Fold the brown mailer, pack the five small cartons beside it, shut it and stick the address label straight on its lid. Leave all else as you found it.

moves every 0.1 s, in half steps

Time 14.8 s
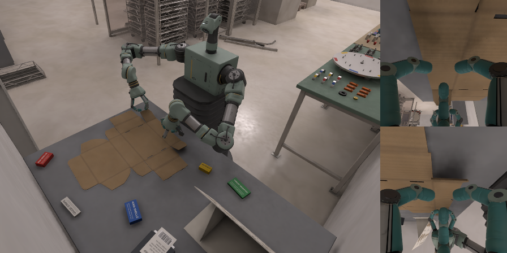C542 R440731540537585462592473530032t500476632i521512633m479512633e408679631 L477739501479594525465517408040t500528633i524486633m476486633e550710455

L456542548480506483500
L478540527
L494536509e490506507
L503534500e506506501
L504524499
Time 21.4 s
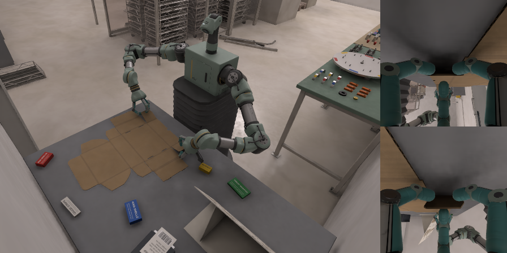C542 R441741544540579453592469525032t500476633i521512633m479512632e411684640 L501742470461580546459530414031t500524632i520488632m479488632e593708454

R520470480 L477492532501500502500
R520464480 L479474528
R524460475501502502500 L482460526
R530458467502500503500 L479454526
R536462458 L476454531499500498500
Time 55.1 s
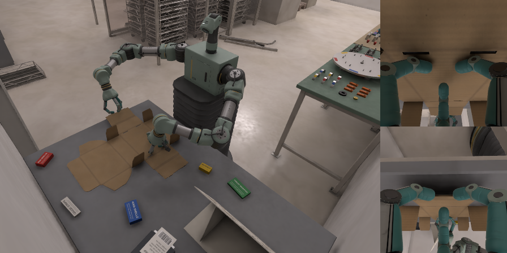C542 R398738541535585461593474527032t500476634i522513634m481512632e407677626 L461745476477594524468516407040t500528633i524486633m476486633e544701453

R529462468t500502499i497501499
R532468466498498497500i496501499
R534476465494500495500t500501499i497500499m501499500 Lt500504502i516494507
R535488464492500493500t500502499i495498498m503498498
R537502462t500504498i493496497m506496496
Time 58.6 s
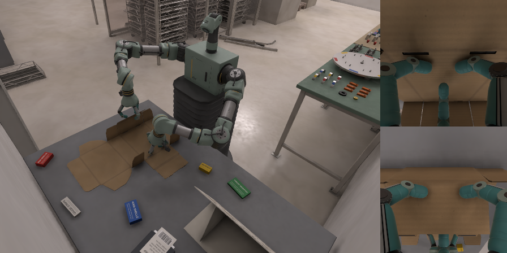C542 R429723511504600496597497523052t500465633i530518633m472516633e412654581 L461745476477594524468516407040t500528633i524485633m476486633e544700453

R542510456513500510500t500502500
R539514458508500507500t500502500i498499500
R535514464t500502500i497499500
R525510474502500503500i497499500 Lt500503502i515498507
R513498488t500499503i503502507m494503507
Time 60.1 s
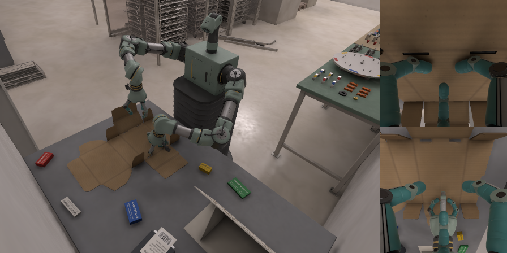C542 R441703498500600500597500523066t500459642i536521644m465520642e423641566 L461745476477594525468516407040t500528633i524486633m476486633e544700453

hold
hold
Li515499506
hold
hold
Lt500502502
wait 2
L506500501
L503474500503498500500t500506502i519497506m497498500
L494442492505486496500t500507501i520497505
L481412482508472494500t500504499
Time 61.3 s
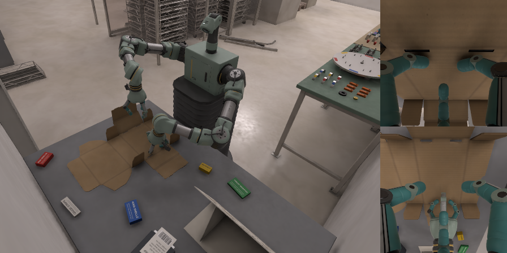C542 R441703498500600500597500523065t500459642i535520643m465520642e423641566 L461743476478594525470518406053t500533634i537484638m474485633e544699452

L472390476510462493500t500499498i500499498
L473390478510458490500i488500496
L486404491510458490500i486501495
L506426511512458489500
L535454536512456489500t500500501e509502496
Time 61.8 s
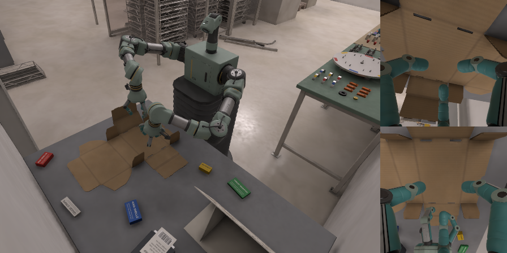C542 R441703498500600500597500523065t500459642i535520643m465520642e423640566 L457723472477594525499525403049t500532632i529484633m473484633e538688451

R501500502500502500500t500496504i503502503m497502504 L560476560512456489500e526526495
R502504503500516500500t500488504i510506503m489506504 L577492577510456487500
R503508500500530500500t500481503i517510503m483510503 L583498585510458487500t500500499
R503514500500542500500t500483501i515509501m485509501 L585500587510458487500t500500499
R503518500500546500500 L585502587512458489500
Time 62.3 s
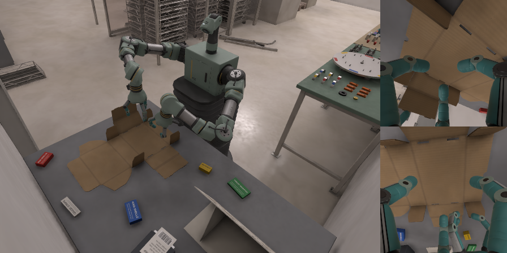C542 R441704498500600500599500510100t500441647i550529647m450529647e423642566 L471720486477594525530531410048t500532632i528484633m473484633e545694450

R503520500500546500500 L585502587512456489500
R504518499500546500500 L585502587513456488500
R504518499500546500500 L586502588512456486500
R504518499500548500500 L581506582510460487500
R503518500500548500500 L556530555508472491500
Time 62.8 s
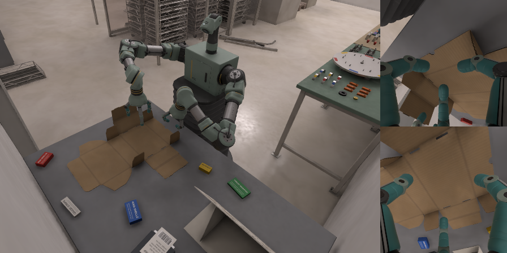C542 R442709497500600500597500477109t500438647i554531646m446531646e423645565 L488721503476594524558534426048t500532632i528484633m473484633e549702451

R503518500498548501500 L527558522
R503518500498546501500 L504582499503494498500
R503518500499546498500 L494586489e540558520
R503518500499546498500 L496562491
R503518500500546500500 L498534497
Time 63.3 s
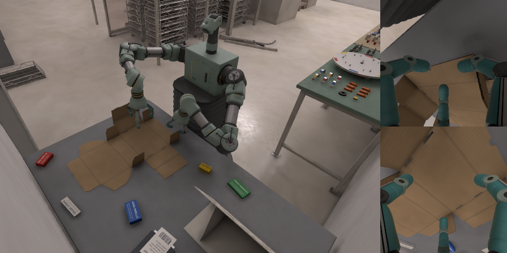C542 R442713496500600500584500446109t500438647i554531646m446531646e422649564 L491735505477594525564535431048t500532632i528484633m473484633e556713455

R503524500500544500500
R504536502500540500500
R503566500500528500500
R503598500
R501624502e497576490
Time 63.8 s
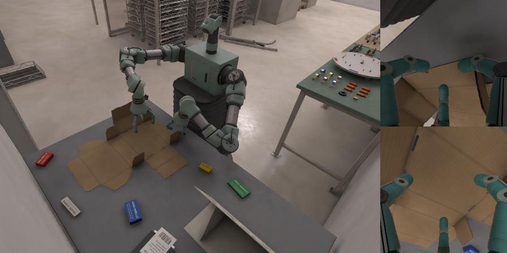C542 R442721496500600500569500428109t500438647i554531646m446532646e421657563 L491737505476594525564534431048t500532632i528484633m473484633e556714455

R501628502e500582487
R501604502
R502572503
R502548503
R500536503
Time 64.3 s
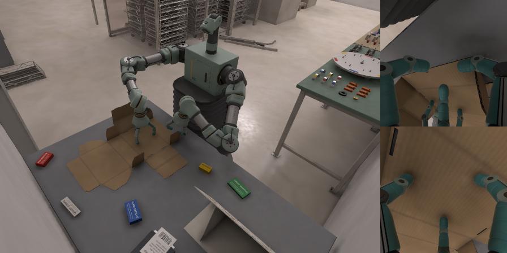C542 R443743496500600500568500427109t500438647i554531646m446531646e421669561 L491737505476594525564534431048t500532632i528484633m473484633e556713455

R500526503
Ri500501501
hold
Rm498501501
hold
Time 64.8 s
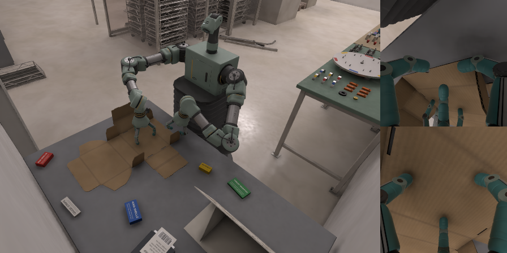C542 R443743496500600499568499427109t500437646i555530646m447531646e421670561 L491737505476594525564534431048t500532632i528484633m473484633e556714455

hold
Ri499502502
Rm497502501
Ri499503502 L496498498
R501526504 L495500496
Rm496502500
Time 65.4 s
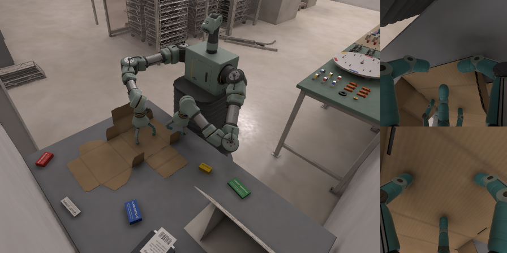C542 R443743496501600499568499427109t500437646i555530647m447531647e421670562 L491737505476594525564534431048t500532632i528484633m473484633e556713455

hold
hold
Ri499504501 L499496498
Rt500501501m495503500 L488486491
L477474482
L465458474
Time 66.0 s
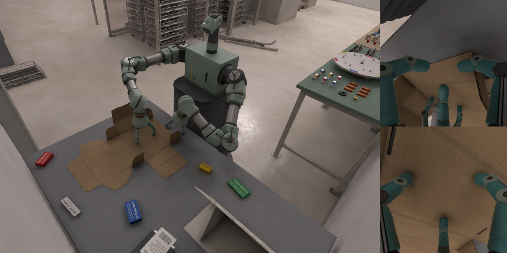C542 R443743496501600499568499427109t500437647i555531647m446531647e421670562 L489735503477594525564534431048t500532632i528484633m473484633e555712455

L459446466
Ri499504500m495503500 L457448462
Ri500504500 L458458461
L461468464
Rm498503500 L462474466
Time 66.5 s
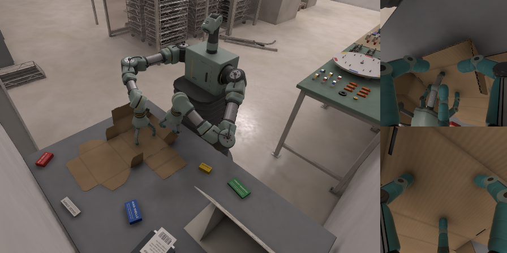C542 R442743496500600500568499427110t500437647i553532646m444531647e421670561 L482727497477594525565534432048t500532632i528484633m473484633e549705453

Ri502502501 L461482464
Rm499503500 L458488461t500500501
Rt500499500i503502501 L457492460
L454496459t500501501
Rm500502500 L452506456
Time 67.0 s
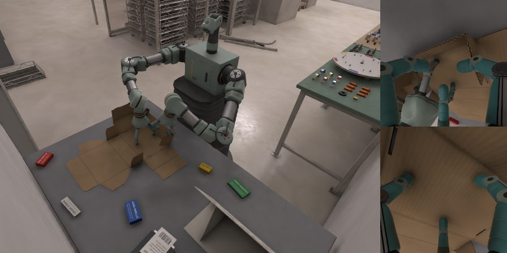C542 R442743496501600500568499427110t500437647i553532647m444532647e421670561 L474723490477594525565534432047t500531632i528484633m473484633e545700452

Ri503502501 L450514453t500502501
Ri504501501 L454522459
Rm500502500 L466526468
Rm501502500 L478522481t500502501
L490510490t500503501
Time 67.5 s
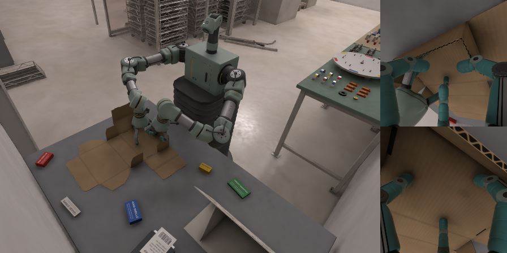C542 R442743495501600500568499426110t500437647i553532647m444532646e421670561 L466726482477594525564534431047t500531632i528484633m473484633e542699452

Ri504501500 L487480490t500503502
Ri505501500m501502501 L480452483
L463432468t500503502
Rm502502501 L450434457500500503500t500501501
L438458444490500510500t500499500
